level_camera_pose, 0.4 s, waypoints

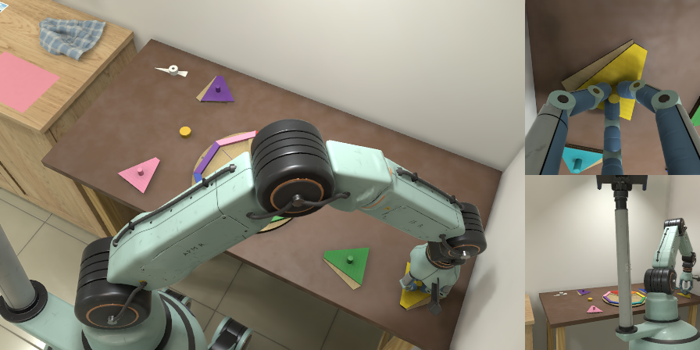R 326 1000 366, 0 100 0, -74 0 68, 8, tips 0 -10 147, 11 7 147, -11 6 147. Base. Camera 1025, 0 84 54, 100 0 0
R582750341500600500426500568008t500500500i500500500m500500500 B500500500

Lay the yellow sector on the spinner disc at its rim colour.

R582748341500600500426500567000t500506497i492494496m507497497
